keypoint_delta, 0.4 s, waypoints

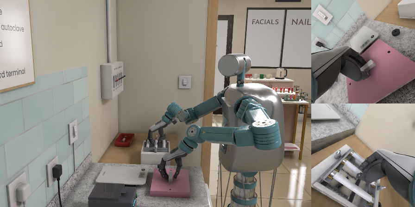R 7 549 1545, 0 100 -4, -100 0 4, 9, tips 15 33 124, 21 57 126, 4 58 125. L 72 554 1148, 0 100 -1, 100 0 -7, 23, tips 15 -28 124, 21 -66 125, 4 -66 125. Base. Camera 1508, 0 20 98, 100 -1 0

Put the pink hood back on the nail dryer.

R500512500492500501509500500t506542476i497471483m501487493 L501500498503501503494501503t500500500i500500500m500500500 B500500500
